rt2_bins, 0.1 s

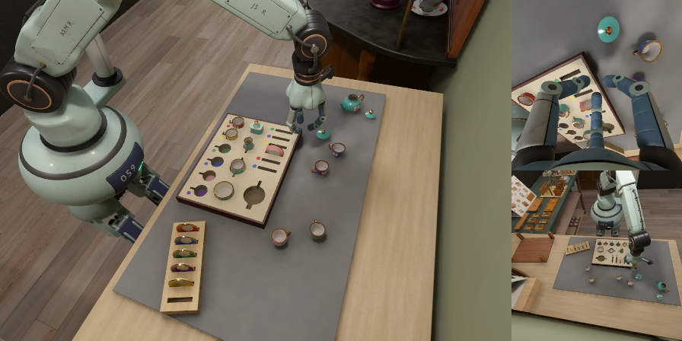R 522 223 99, -3 1 -100, 57 -82 -2, 23, tips 0 -20 147, 17 10 147, -17 10 146. Base. Camera 660 -344 682, -28 53 -80, 93 36 -8

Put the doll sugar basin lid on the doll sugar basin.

0 138 141 122 127 128 154 212 128 128 128 128 128 128 128 128 128 128 128 128
